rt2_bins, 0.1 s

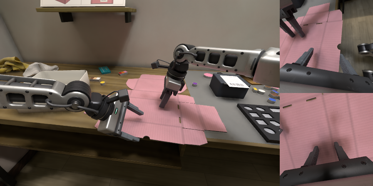R 574 -66 17, 4 27 -96, 99 -12 0, 50. L 427 31 17, 24 -68 -69, -90 11 -43, 80. Base. Head 3 32. Camera 127 5 332, 85 5 -53, 6 -100 0

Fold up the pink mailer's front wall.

0 128 128 128 128 128 128 139 134 127 139 130 128 129 70 128 128 128 128 128
